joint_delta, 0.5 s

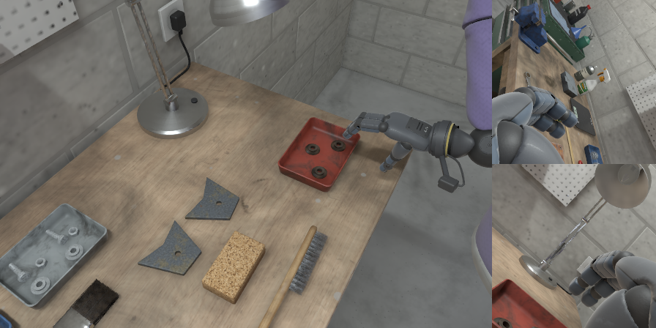R joints -22 67 -63 118 127 101 -41, 172 -453 87, 43 -41 -81, 58 -56 59, 83, tips 18 -13 103, 26 85 107, 7 85 107. L joints -18 1 -12 125 22 -28 83, 410 100 265, 53 -84 5, -81 -49 33, 83, tips 17 11 104, 26 -92 107, 7 -92 107. Torso joints 549. Camera 502 12 644, -13 -65 -75, -98 22 -2

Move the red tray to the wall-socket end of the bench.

R483499490535477536484495t499506503i500502500m500502500
